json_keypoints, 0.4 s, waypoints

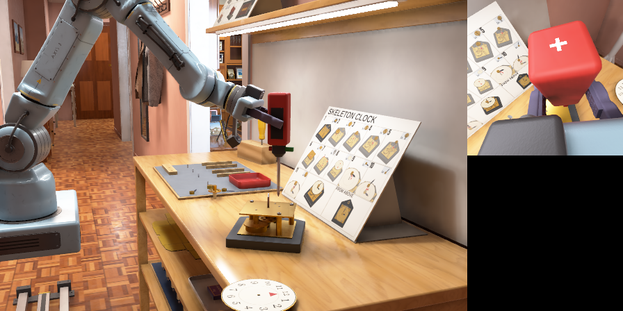R 598 -334 272, 74 -56 -37, -60 -80 1, 42. Base. Camera 171 -1255 387, 32 93 -19, 94 -33 0
{"arm": {"points": [509.2, -267.0, 316.5, 616.8, -309.0, 271.7, 580.1, -358.3, 272.1]}, "base": [0.0, 0.0, 0.000]}

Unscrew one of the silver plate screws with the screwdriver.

{"arm": {"points": [512.3, -267.1, 287.6, 616.8, -312.8, 242.2, 585.8, -354.5, 242.5]}, "base": [0.0, -0.2, 0.000]}
